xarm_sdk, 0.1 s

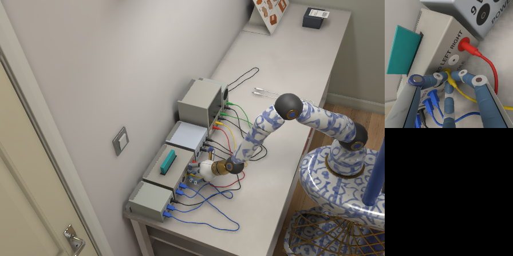R 652 266 870, 81 2 -59, -59 -1 -81, 9, tips 0 -11 144, 11 7 145, -11 7 145. Base. Camera 68 1230 2287, 35 -61 -71, -90 -43 -8
arm.set_servo_cartesian([652.1, 266.4, 869.5, -126.1, 0.2, -88.6])
arm.set_gripper_position(51)
arm.move_thumb(0.0, -10.7, 143.7)
arm.move_index(10.9, 7.2, 145.2)
arm.move_middle(-10.9, 7.3, 145.2)
base.move(0.0, 0.0, 0.0)

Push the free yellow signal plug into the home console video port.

arm.set_servo_cartesian([653.1, 265.8, 869.8, -126.0, 0.2, -88.7])
arm.set_gripper_position(62)
arm.move_thumb(0.0, -11.3, 143.4)
arm.move_index(11.9, 8.2, 145.2)
arm.move_middle(-11.4, 8.4, 145.2)
base.move(0.1, 0.0, 0.0)
